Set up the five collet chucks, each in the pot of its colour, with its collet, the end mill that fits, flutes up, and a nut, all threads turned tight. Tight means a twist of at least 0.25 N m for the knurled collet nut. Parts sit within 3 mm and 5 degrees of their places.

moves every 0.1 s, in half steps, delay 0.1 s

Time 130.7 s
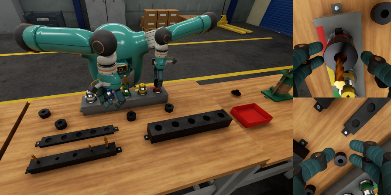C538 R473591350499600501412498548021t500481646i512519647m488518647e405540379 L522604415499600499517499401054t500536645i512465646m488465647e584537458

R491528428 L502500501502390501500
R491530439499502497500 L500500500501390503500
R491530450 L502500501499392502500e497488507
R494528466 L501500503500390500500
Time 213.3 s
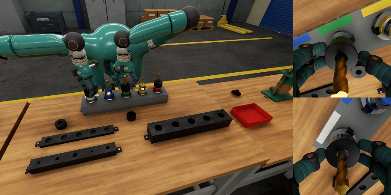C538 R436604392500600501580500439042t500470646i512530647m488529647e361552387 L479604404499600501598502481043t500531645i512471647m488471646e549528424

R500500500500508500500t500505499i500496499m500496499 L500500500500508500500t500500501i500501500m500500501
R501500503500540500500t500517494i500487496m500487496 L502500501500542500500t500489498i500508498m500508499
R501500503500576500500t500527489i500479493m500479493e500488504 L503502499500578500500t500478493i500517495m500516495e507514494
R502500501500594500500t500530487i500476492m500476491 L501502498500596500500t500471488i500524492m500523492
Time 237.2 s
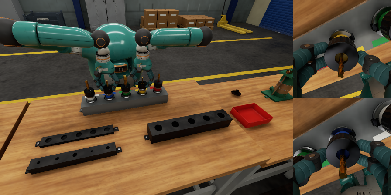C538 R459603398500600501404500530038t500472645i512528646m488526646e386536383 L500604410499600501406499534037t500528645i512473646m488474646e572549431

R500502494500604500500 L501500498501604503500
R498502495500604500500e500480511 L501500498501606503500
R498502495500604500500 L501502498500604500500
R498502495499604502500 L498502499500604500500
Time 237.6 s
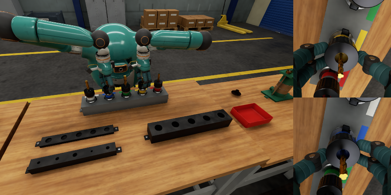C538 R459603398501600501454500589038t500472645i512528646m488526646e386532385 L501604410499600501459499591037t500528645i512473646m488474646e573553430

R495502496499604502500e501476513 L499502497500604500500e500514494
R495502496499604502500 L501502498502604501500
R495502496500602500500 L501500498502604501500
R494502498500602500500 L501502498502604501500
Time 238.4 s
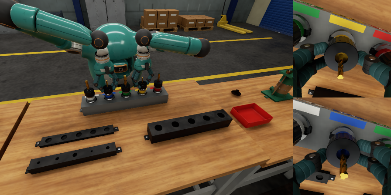C538 R458603397501600501590499544037t500472645i512528646m488526646e386522391 L501604410498600500593501537037t500528645i512473646m488474646e572562427

hold
hold
R498502499499496502500t500523492i500481495m500483495 Lt500478492i500518495m500518495
Rt500508498i500493499m500494499 L500500500501496498500t500492498i500506499m500506499
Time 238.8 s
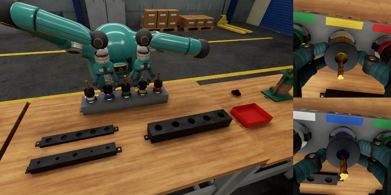C538 R458603397501600501592499540037t500473645i512528646m488526646e386522391 L501604410498600500594501534037t500528645i512473646m488474646e572562427

R498502499500496500500t500499500i500501500m500501500 Lt500501500i500499500m500499500
R498502499500490500500t500498500i500502500m500502500 L500502500500492500500t500502500i500498500m500498500
R500502500500458500500t500497500i500502500m500502500 L500502500500458500500t500503500i500497500m500497500
R500502500500422500500t500496500i500503500m500503500 L500500500500420500500t500503500i500496500m500496500
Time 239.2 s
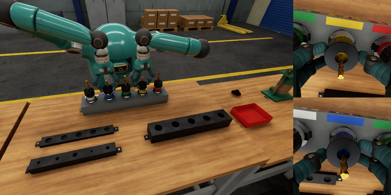C538 R458603397501600500590499543042t500471645i512531647m488528647e386522391 L501604410499600500593501537042t500530645i512471646m488472646e572562427

R500500500500402500500t500494500i500505500m500507500e498518489 L500498500500402500500t500506500i500494500m500494500e502476507
R502500501500398500500i500503500m500506500 L499500502500398500500t500504500i500496500
R504500501500398500500 L499500502500398500500
R504500500500398500500m500501500 L498500499500398500500e500482504
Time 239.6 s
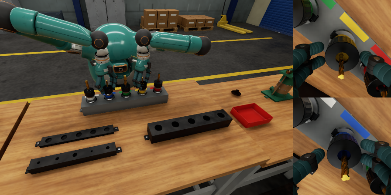C538 R458603397501600501534499594053t500465645i512535647m488535647e386528387 L501604410499600500540500592053t500535645i512466646m488466646e573557429

R502500501500396500500e498518489 L498500499500396500500
R499500502500398500500 L500498500500396500500
R501498503499398497500 L500498500500396500500
R501502503501396498500e497518490 L498502499502396501500e499482502
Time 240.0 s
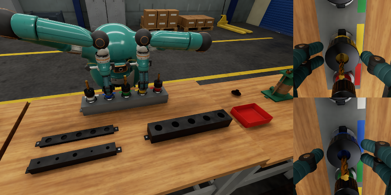C538 R459603397500600500467500594054t500464645i512535647m488535647e386531385 L501604410499600500472499596053t500535645i512465646m488465646e573553430

R500500500500396500500 L498500499500396500500
R502500501500398500500 L500500500501396498500
R501500503500398500500 L500500500501398498500e499482504
R499500502500396500500 L498498499500398500500
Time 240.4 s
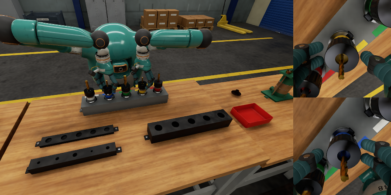C538 R459603398501600501406500535054t500464645i512535647m488535647e386537382 L500604410499600501408499539053t500535645i512465646m488465646e572549431

R497500501500396500500e498516493 L500500500500396500500e498478510
R499500502500398500500 L500500500500396500500
R499498502499398497500 L500500500500396500500
R498500499501398498500e496518494 L501500498501398498500
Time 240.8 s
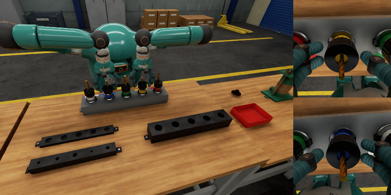C538 R458603398500600501406500467054t500464645i512535647m488535647e386540381 L500604410498600501404499472053t500535645i512465646m488465646e572545432

R498502499500396500500 L501500498501398498500e495478507
R500500500500398500500 L500500500500398500500
R497498501500398500500 L500498500500396500500
R498500499500396500500 L500500500501396498500
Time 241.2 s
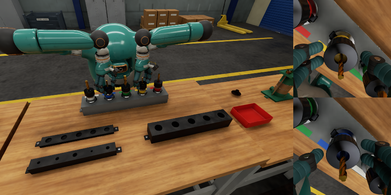C538 R458603398501600501456501410054t500464645i512535647m488535647e385544379 L500604410498600501452500412053t500535645i512465646m488465646e572542434

R499500497498396499500e500516496 L501500498501396498500e495480507
R499500497500398500500 L501500498500398500500
R498500499500398500500 L502500501500398500500
R500500500500396500500e502518494 L501500503501396498500e493476508
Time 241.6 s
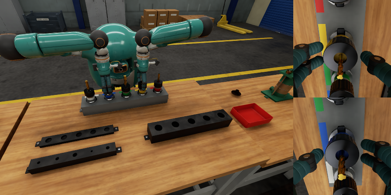C538 R458603398500600500533500405054t500464645i512535647m488535647e385548378 L500604409498600501528501404053t500535645i512465646m488465646e571538435

R501500498500396500500 L500500500501396498500
R501500498500398500500 L500500500500396500500
R501502498500398500500e502518494 L502500501500398500500
R501500498500404500500 L502500501501404498500
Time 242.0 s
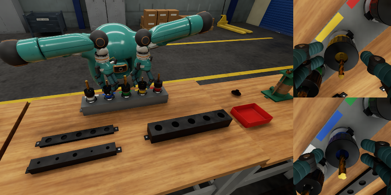C538 R458603397500600501590500456054t500464645i512535647m488535647e386553377 L501604410498600501588502453053t500535645i512465646m488465646e570534437

R500498500500440500500 L499500502500440500500
R500500500500480500500 L499498502500480500500
L500500500
L501500498500500500500
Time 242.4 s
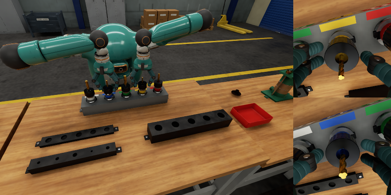C538 R458603397500600501600500501054t500464645i512535647m488535647e387555376 L501604410499600501600501497053t500535645i512465646m488465646e569532438

hold
L500500500
Rt500504501i500495500m500495500 Lt500495500i500505500m500505500
R500500500500504500500 L500500500500504500500e497494501
Rt500505500i500495500m500495500 Li500505500m500505500
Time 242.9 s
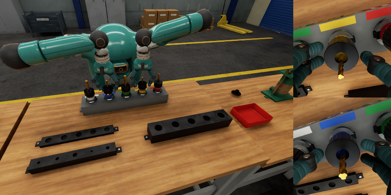C538 R458603397500600501600500501052t500465645i512534647m488534647e387555376 L501604410499600501600501497052t500535645i512466646m488466646e569532438

Rt500505500i500495500m500495500 Lt500496500i500505500m500505500
Rt500505500i500495500m500495500 Lt500496500i500505500m500505500
Rt500501500i500499500m500495500 Lt500499500i500500501m500505500
R500500500500522500500t500501500m500499500 L500500500500522500500t500495499i500504499m500504499
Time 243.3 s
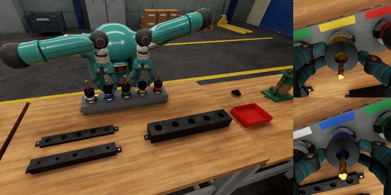C538 R458603397500600501600500499042t500470646i512529647m488528647e387555376 L501604410499600501600501495041t500530645i512471647m488472647e569531438

R499500502500562500500t500512497i500491498m500492498 L500500500500562500500t500484495i500513496m500512496
R499500502500590500500t500524492i500482495m500484495e493478506 L500502500500592500500t500473490i500522493m500520493
R499500502500600500500t500531487i500476492m500477492 L500500500499600502500t500471488i500523492m500522492
R501498503500604500500 L500500500499604502500t500471489i500523493m500523493
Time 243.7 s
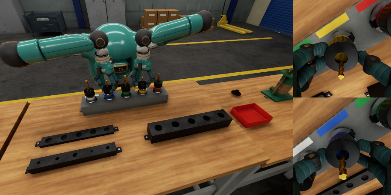C538 R458603397500600501592500460039t500472645i512528647m488527646e386553377 L501604410499600501590502456038t500528645i512472646m488473646e570534437

R502498501500604500500t500530487i500476492m500477492 L500500500500604500500e503516493
R502500501500604500500e498478506 L500500500500604500500
R502498501500604500500 L500500500500604500500i500524493
R502498501500602500500 L500500500499604502500
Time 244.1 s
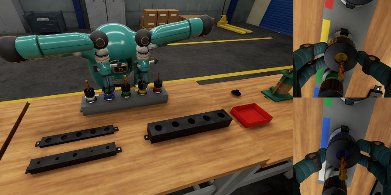C538 R458603398500600500528500404037t500473645i512528646m488526646e385548378 L500604410499600501524501403038t500527645i512472646m488473646e571539435

R502500501500604500500e499478508 L500500500499604502500e500514494
R504500501500604500500 L500500500500602500500
R504500500500602500500 L500500500500604500500
R503500499502602501500e499478508 L500500500499604502500
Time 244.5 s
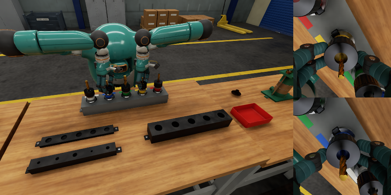C538 R458603398501600500460500408037t500473645i512528646m488526646e385544379 L500604410499600501456501410037t500527645i512473646m488473646e571541433

R503498499500604500500 L500500500499604502500e503512497
R503498499500606500500 L500500500499604502500
R503500497500604500500 L501500498499604502500
R503500497500602500500 L501500498499604502500
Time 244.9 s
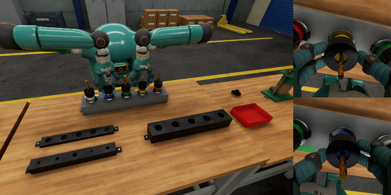C538 R458603398500600500407500463037t500473645i512528646m488526646e386540381 L500604410499600501405499468037t500527645i512473646m488473646e572545432

R501500496500602500500e499482508 L501500498500604500500e503514493
R501500496500604500500 L501502498500604500500
R501500496500604500500 L501502498499602502500
R500500496500604500500e498476512 L503500499501604503500
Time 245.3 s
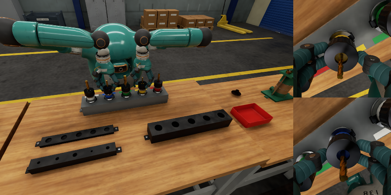C538 R459603398500600500408500539037t500473645i512528646m488527646e386536383 L500604410499600501410499545037t500528645i512473646m488473646e572549431

R500500496500602500500 L501502498500604500500
R500500496500602500500 L501502498500602500500e501512496
R499500497500604500500 L501502498502604501500
R497500497500604500500 L501502498501604503500
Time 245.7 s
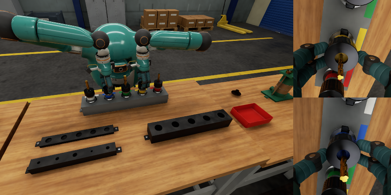C538 R459603397501600501472499596037t500473645i512528646m488527646e386531385 L501604410499600501477499597037t500528645i512473646m488474646e573554429

R497500497500604500500e501476515 L501502498499604502500
R497500497499602502500 L501502498500604500500
R496500499499604502500 L501502498500604500500e500516496
R496500499500604500500 L501502498502604501500
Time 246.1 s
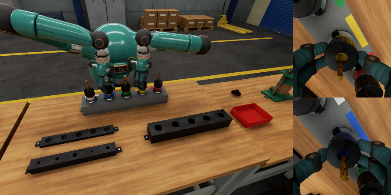C538 R458603397501600501539499592037t500473645i512528646m488527646e386527388 L501604410499600500545500590037t500528645i512473646m488474646e573558428

R496500499500602500500 L501502498500604500500
R498500499499580502500 L501502498500580500500
R498500499499538502500 L500502500501538498500
hold
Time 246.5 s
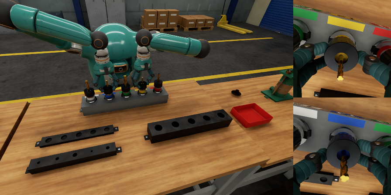C538 R458603397501600500591499541037t500473645i512528646m488526646e387523390 L501604410498600500594502535037t500528645i512473646m488474646e572562427

hold
hold
R498500499500498500500t500521493i500482495m500483495 L500502500500498500500t500479493i500517495m500516495
R498500499500496500500t500506499i500495499m500495499 L500502500500496500500t500494499i500505499m500505499
Rt500499500i500501500m500501500 Lt500501500i500499500m500499500
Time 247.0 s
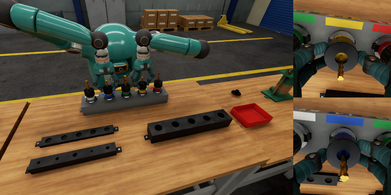C538 R458603397501600500592499540037t500473645i512528646m488527646e386523390 L501605410499600500594501534038t500528645i512473646m488474646e572562427

R500500500499492502500t500498500i500502500m500502500e501494503 L500502500500490500500t500502500i500498500m500498500
R501500498500458500500t500497500i500502500m500503500e503504497 L500502500501456498500t500503500i500497500m500497500e502486501
R503500499500420500500t500496500i500503500m500504500 L500500500501420498500t500504500i500496500m500495500
R502500501500402500500t500493500i500505500m500505500 L500498500500404500500t500506500i500494500m500494500
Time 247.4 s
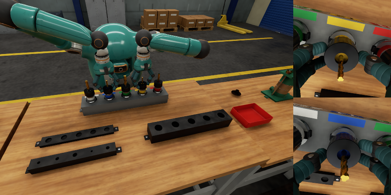C538 R458603397501600500580499560044t500470645i512531647m488530647e386524389 L501605410499600501584500555044t500531645i512470647m488470646e572560427

R502500501500398500500t500495500 L499500502500400500500t500504500e502478507
R503500499500398500500i500502500 L499500502500396500500i500498500
R502500501500398500500e499514491 L498498499500396500500
R502500501500398500500 L500500500500398500500
